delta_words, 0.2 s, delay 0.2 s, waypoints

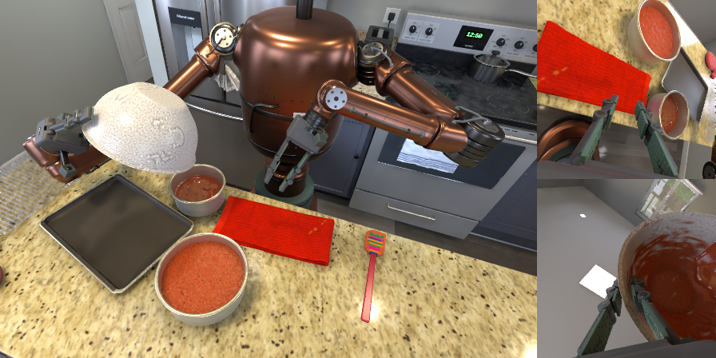R -345 348 522, 78 -55 -29, 62 64 45, 18. L 49 576 592, -47 83 -31, -88 -41 24, 37. Camera 712, 3 70 72, 100 -4 0

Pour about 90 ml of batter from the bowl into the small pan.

R right 6 up 3 away 3 tipnear 1 tipleft 1 close 17 L away 1 tipright 1 close 1
